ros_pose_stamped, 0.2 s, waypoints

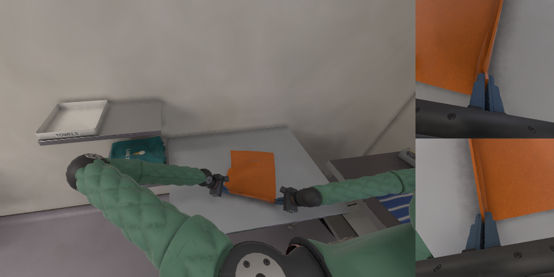R 515 -102 37, 40 35 -84, 90 -31 30, 3. L 608 150 30, 6 -64 -77, -90 30 -31, 3. Base. Camera 31 334 966, 73 -9 -67, -10 -99 2
right_pose: {position: {x: 0.5150, y: -0.1015, z: 0.0372}, orientation: {x: -0.760, y: -0.587, z: -0.278, w: 0.016}}
right_gripper: {position: 0.0029}
left_pose: {position: {x: 0.6077, y: 0.1503, z: 0.0304}, orientation: {x: 0.509, y: -0.791, z: 0.300, w: 0.158}}
left_gripper: {position: 0.0030}
base: {forward: 0.0000, left: 0.0000, turn_left: 0.000}

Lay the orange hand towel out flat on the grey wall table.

right_pose: {position: {x: 0.5115, y: -0.1013, z: 0.0340}, orientation: {x: -0.761, y: -0.586, z: -0.278, w: 0.017}}
right_gripper: {position: 0.0000}
left_pose: {position: {x: 0.6062, y: 0.1530, z: 0.0260}, orientation: {x: 0.510, y: -0.792, z: 0.297, w: 0.154}}
left_gripper: {position: 0.0000}
base: {forward: 0.0000, left: -0.0005, turn_left: 0.000}
